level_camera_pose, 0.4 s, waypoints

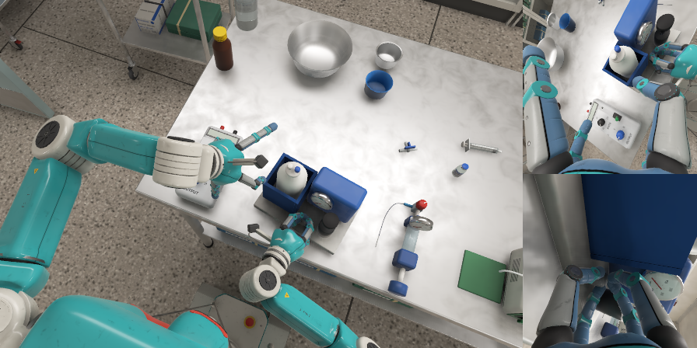R 99 880 235, 52 40 76, 74 -65 -16, 9, tips 0 -18 122, 6 0 121, 0 4 120, -18 0 123. L -38 676 301, 44 82 36, 64 0 -77, 84, tips 0 49 123, 96 0 109, 0 -49 123, -96 0 109. Camera 929, -1 93 38, 100 1 0
R525720309552540576574435484009t500500500i500500500m500500500r500500500 L490669325544582536564500423084t500500500i500500500m500500500r500500500

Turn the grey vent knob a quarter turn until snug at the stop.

R525719309529540587576435505000t500510495i484500489m500486490r518500489 L490669325544582536564500423085
